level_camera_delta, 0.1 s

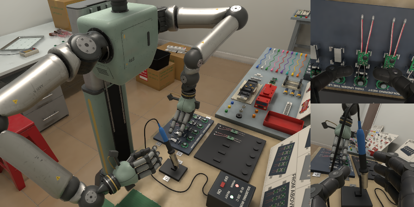R -36 588 544, 75 -10 65, 56 -42 -71, 38, tips 0 -29 145, 23 27 146, 0 27 146, -23 27 147. L 114 677 800, -4 100 -6, 56 7 83, 29, tips 0 25 129, 23 -98 133, 0 -21 131, -23 -102 129. Base. Camera 711, -2 57 82, 100 4 0

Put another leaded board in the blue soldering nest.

R500500500500500500501t500500500i500501500m500500500r500500500 L528482489500503500498t500499500i500496496m500500500r500500500 B500500500
